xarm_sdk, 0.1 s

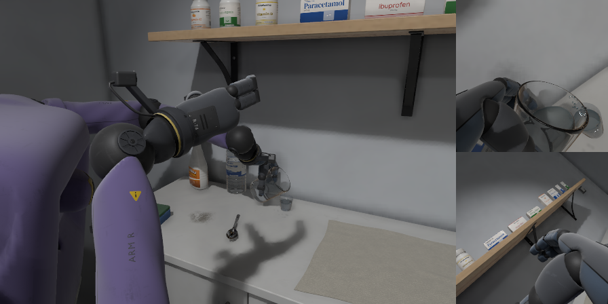R 485 -78 1176, 35 94 6, 91 -35 20, 83, tips 17 -11 104, 26 92 107, 7 92 107. L 700 250 867, 15 5 -99, -66 -74 -14, 68, tips 16 8 105, 26 -76 107, 7 -76 107. Camera 364 -581 1237, 24 93 -29, 97 -26 -2
right.set_servo_cartesian([485.2, -78.3, 1175.6, 72.5, -77.9, 176.9])
right.set_gripper_position(850)
right.move_thumb(16.7, -10.8, 104.2)
right.move_index(26.3, 91.7, 106.6)
right.move_middle(7.2, 91.7, 106.6)
left.set_servo_cartesian([699.7, 249.9, 866.8, -172.1, -4.8, -42.7])
left.set_gripper_position(703)
left.move_thumb(16.5, 8.4, 104.7)
left.move_index(26.3, -75.6, 107.1)
left.move_middle(7.2, -75.5, 107.1)

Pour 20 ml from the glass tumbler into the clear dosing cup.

right.set_servo_cartesian([485.0, -78.5, 1175.7, 72.3, -77.9, 177.0])
left.set_servo_cartesian([700.4, 250.6, 869.2, -171.6, -0.9, -42.7])
left.set_gripper_position(546)
left.move_thumb(18.0, -16.1, 108.0)
left.move_index(26.3, -51.5, 101.6)
left.move_middle(7.2, -60.5, 104.6)
